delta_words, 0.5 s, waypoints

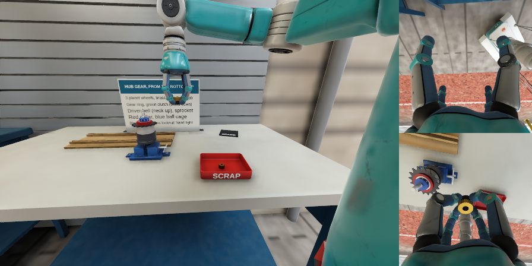R -68 34 415, 0 100 0, 85 0 -53, 22, tips 0 -18 122, 18 0 122, 0 18 122, -17 0 122. L -456 86 4, 0 100 0, 70 0 72, 126, tips 0 73 123, 73 0 123, 0 -73 123, -73 0 123. Base. Head -46 18. Camera 217, 0 32 95, 100 0 0

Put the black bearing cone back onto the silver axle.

R left 97 up 2 near 6 ccw 16 close 15t500511495i484500492m500485493r515500493 L right 0 B500500500
